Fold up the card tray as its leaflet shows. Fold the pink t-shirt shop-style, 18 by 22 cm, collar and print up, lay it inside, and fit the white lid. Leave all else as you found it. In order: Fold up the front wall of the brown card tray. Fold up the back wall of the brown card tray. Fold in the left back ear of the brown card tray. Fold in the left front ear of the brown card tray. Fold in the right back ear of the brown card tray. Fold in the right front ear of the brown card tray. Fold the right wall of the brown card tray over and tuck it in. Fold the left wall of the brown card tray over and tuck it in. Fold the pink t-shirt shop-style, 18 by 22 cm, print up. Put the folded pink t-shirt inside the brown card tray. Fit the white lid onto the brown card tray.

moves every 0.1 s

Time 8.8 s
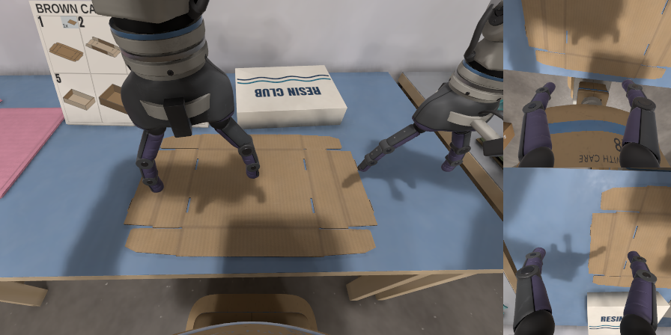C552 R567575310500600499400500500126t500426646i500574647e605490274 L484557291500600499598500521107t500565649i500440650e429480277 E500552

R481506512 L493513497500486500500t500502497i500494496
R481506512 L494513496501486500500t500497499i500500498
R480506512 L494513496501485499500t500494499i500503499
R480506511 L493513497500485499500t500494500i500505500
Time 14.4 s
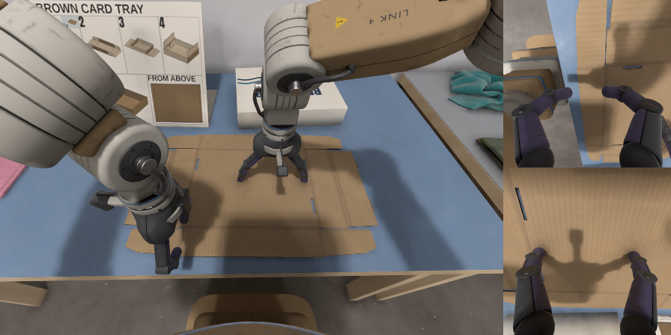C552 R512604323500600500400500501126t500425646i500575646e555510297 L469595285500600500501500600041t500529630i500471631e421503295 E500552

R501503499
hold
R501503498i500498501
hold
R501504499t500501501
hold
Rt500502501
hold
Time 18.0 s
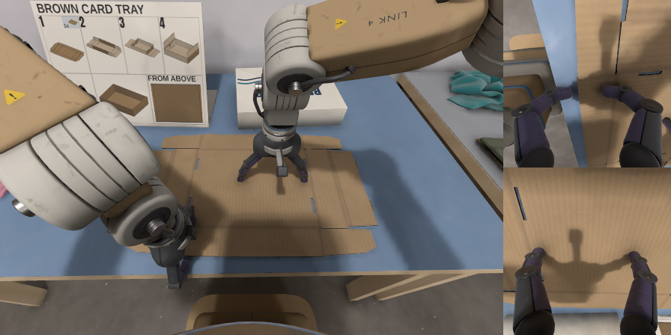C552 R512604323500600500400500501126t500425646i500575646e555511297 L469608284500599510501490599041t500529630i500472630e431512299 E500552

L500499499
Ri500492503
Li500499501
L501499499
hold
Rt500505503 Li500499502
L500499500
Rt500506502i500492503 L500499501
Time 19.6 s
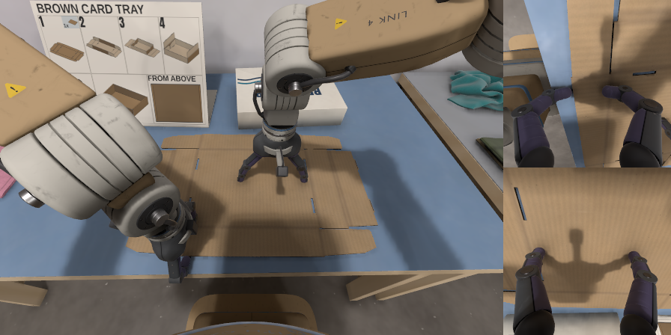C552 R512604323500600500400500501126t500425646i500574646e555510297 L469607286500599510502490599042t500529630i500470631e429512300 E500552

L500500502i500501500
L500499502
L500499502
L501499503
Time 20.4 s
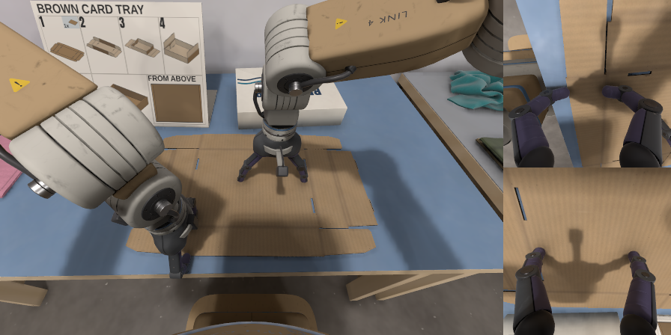C552 R512604324500600501400500501126t500425646i500574647e555511297 L469607288500600510502490599045t500529630i500467631e428512300 E500552

Ri500490503 Li500507499
L501500501i500508499
hold
Li500509499
Li500509498
Ri500491503 L501499502i500510498
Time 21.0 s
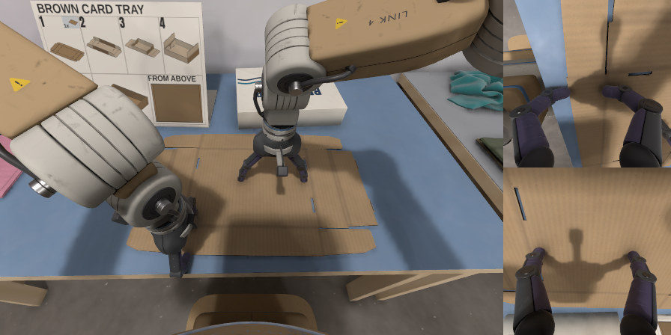C552 R512604324500600501400500502126t500426646i500573647e555511297 L469607288500600510502490599044t500529630i500468631e428512300 E500552

L501498502
L501497502i500509498
L501497502i500509498
L501496501i500509498
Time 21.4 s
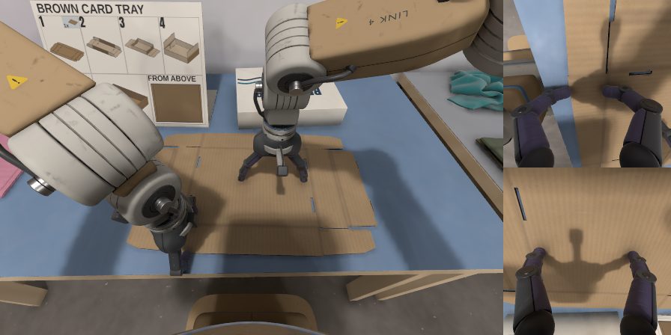C552 R512604324500600501400500502126t500426646i500573647e555510297 L469607288500599510502490599043t500529630i500470631e428511299 E500552

Ri500492502 L501496501i500510497
Ri500493502 L501496501
L501496501
R501504497 L501496500i500501499
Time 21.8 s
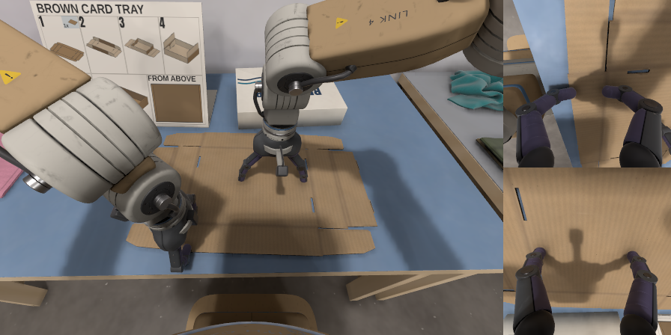C552 R512604324500600501400500502126t500426646i500573647e555510297 L469606289500599510501490599035t500529630i500478629e427511299 E500552

Rt500504502i500494503 L500496499i500494501
L500496499i500493502
hold
Rt500503501i500495502 L501498499
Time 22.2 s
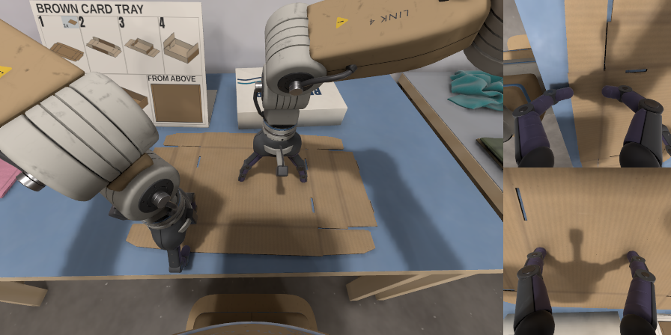C552 R512604324500600501400500502126t500427647i500573647e555510297 L469605289500599510501490599040t500529630i500472631e427510299 E500552

hold
hold
Ri500496501
Rt500502500 L500498499500504500500
L500497498500508501500
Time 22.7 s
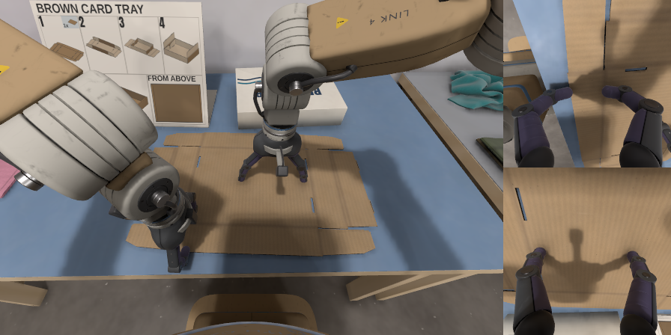C552 R512604324500600501400500502126t500426646i500573647e555510297 L469604289500599510505490599041t500529630i500471631e427510299 E500552

Ri500497501 L500495498500513501500
Rt500502501 L500494498499517501500
L500494497499519502500
Rt500501501 L500494497499519502500
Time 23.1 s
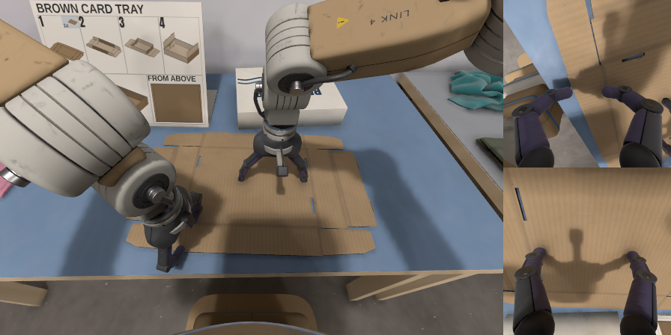C552 R512604324500600501400500502126t500426646i500573647e556510297 L469602288500600509530491595041t500529630i500471631e426508298 E500552

L500494497499519502500
Rt500502501i500498501 L500494498499519501500
L500494497500519501500
L500494497500518502500
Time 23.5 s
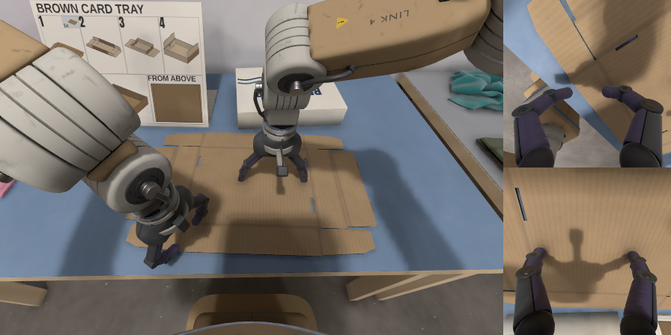C552 R512604323500600501400500502126t500426646i500573647e556510297 L469600287501600508556493582041t500529630i500471631e424507297 E500552

Ri500498501 L500493497499518502500e498494497
Ri500499501 L500494498499518501500
L500494498499519501500
Rt500502501 L500494498499519502500
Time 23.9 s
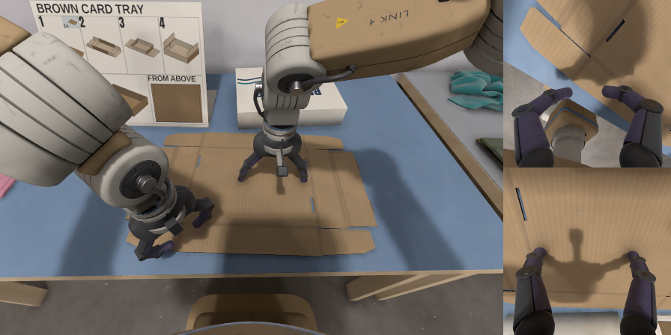C552 R512604324500600501400500502126t500426646i500573647e555510297 L469598287501600506577495564041t500529630i500471631e423505296 E500552

L500494497500519502500
L500494497500519502500
L500494497499519502500
Rt500502501i500499500 L500494497499518501500
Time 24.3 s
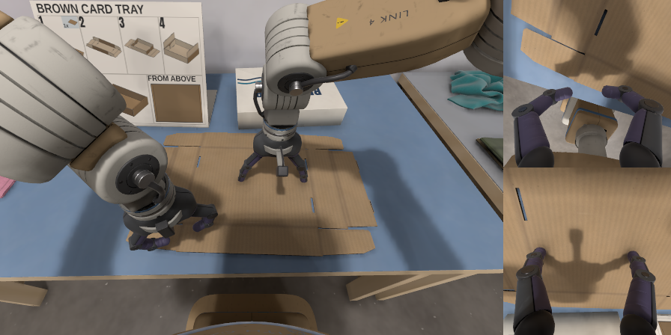C552 R512604324500600501400500502126t500426646i500573647e555510297 L469596286500600505592498539041t500529630i500471631e423504296 E500552

L500495498499518501500
L500496498499519501500
L500496498499519501500
L501497497499519500500e499497497
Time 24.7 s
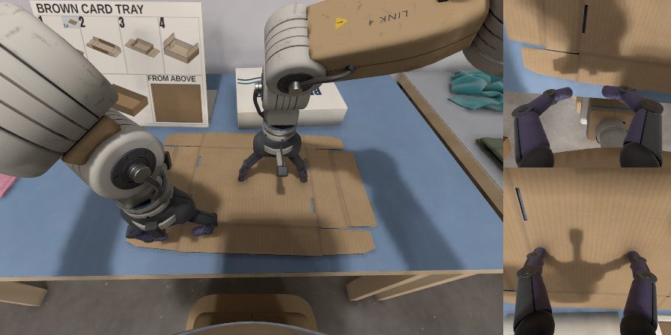C552 R512604324500600501400500502126t500426647i500573647e555510297 L469594285500600504599499512041t500529630i500471631e422503295 E500552

Ri500500501 L501497498500518500500
Rt500501500 L500497498500519501500
L500497497499519501500
Ri500499500 L500497497499518501500
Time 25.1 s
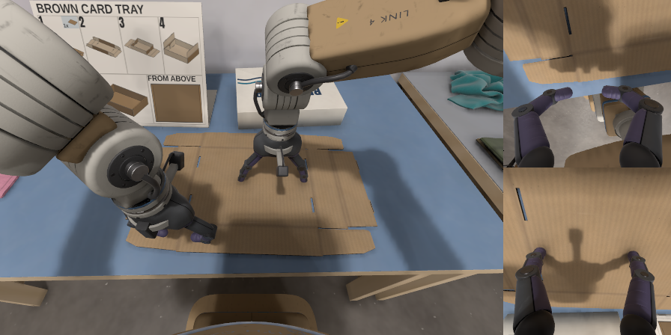C552 R512604324500600501400500502126t500426646i500574647e555510297 L468593284501600503599500484041t500529630i500471631e421502294 E500552

Ri500500499 L500496498499518500500
L501496498499519500500
L501497498499519501500
Rt500502501 L501497498499519501500
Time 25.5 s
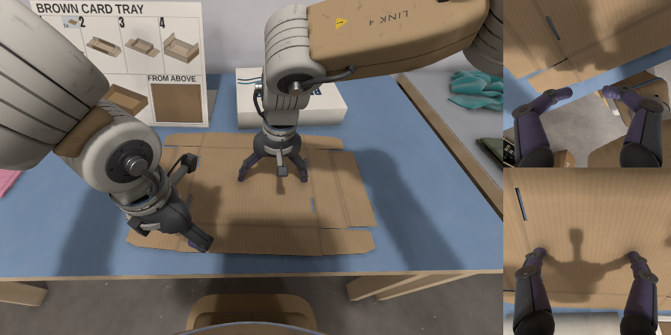C552 R512604323500600501400500502126t500426646i500574646e555510297 L469592284501600501590500456041t500529630i500471631e421501294 E500552

L500497498499519501500
L500497497500518500500
R500504498t500503501 L501497497500518500500
L501497498499518501500
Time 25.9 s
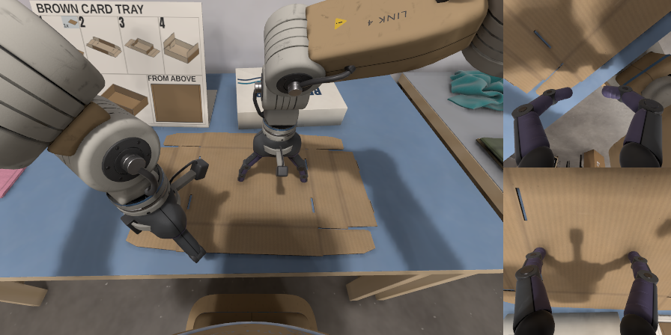C552 R512604324500600501400500502126t500426646i500574646e555510297 L469592283500600500574500433041t500529630i500471631e420501294 E500552

Ri500500501 L500498498499519501500
L500498497500519500500
L500499497500519500500e500497498
Rt500503502 L500499497500519500500
